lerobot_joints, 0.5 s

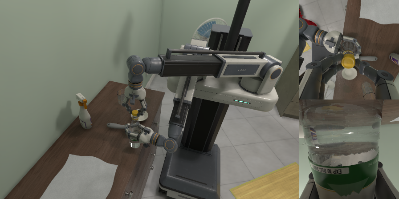R joints 3 55 90 -85 -96 35, 427 -430 109, -17 -98 -1, 98 -17 0, 0, tips 0 -8 141, 12 -1 141, -12 -1 140. L joints -55 97 255 0 -96 153, 432 -385 236, 0 -1 -100, 14 -99 1, 20, tips 0 19 144, 12 -19 146, -12 -16 146. Torso joints 712. Camera 1055 -155 832, -76 -20 -62, -29 96 5
{"right_j1.pos": 2.6, "right_j2.pos": 55.4, "right_j3.pos": 90.2, "right_j4.pos": -85.4, "right_j5.pos": -95.8, "right_j6.pos": 34.8, "right_grip.pos": 0, "right_thumb_x.pos": 0.0, "right_thumb_y.pos": -7.6, "right_thumb_z.pos": 140.5, "right_index_x.pos": 11.5, "right_index_y.pos": -1.0, "right_index_z.pos": 140.7, "right_middle_x.pos": -11.5, "right_middle_y.pos": -1.2, "right_middle_z.pos": 140.2, "left_j1.pos": -55.3, "left_j2.pos": 96.7, "left_j3.pos": 254.7, "left_j4.pos": 0.3, "left_j5.pos": -96.1, "left_j6.pos": 153.2, "left_grip.pos": 16, "left_thumb_x.pos": 0.0, "left_thumb_y.pos": 19.0, "left_thumb_z.pos": 144.4, "left_index_x.pos": 11.5, "left_index_y.pos": -19.5, "left_index_z.pos": 145.7, "left_middle_x.pos": -11.5, "left_middle_y.pos": -16.4, "left_middle_z.pos": 145.7, "t1.pos": 712.2}

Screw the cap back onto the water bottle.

{"right_j1.pos": 2.6, "right_j2.pos": 55.1, "right_j3.pos": 91.1, "right_j4.pos": -85.6, "right_j5.pos": -95.9, "right_j6.pos": 34.9, "right_grip.pos": 0, "right_thumb_x.pos": 0.0, "right_thumb_y.pos": 17.9, "right_thumb_z.pos": 125.1, "right_index_x.pos": 11.5, "right_index_y.pos": -17.0, "right_index_z.pos": 132.2, "right_middle_x.pos": -11.5, "right_middle_y.pos": -15.8, "right_middle_z.pos": 132.2, "left_j1.pos": -55.3, "left_j2.pos": 96.3, "left_j3.pos": 254.1, "left_j4.pos": 0.3, "left_j5.pos": -95.7, "left_j6.pos": 153.2, "left_grip.pos": 4, "left_thumb_x.pos": 0.0, "left_thumb_y.pos": -13.9, "left_thumb_z.pos": 126.7, "left_index_x.pos": 11.5, "left_index_y.pos": 12.2, "left_index_z.pos": 129.0, "left_middle_x.pos": -11.5, "left_middle_y.pos": 10.3, "left_middle_z.pos": 131.9, "t1.pos": 711.9}
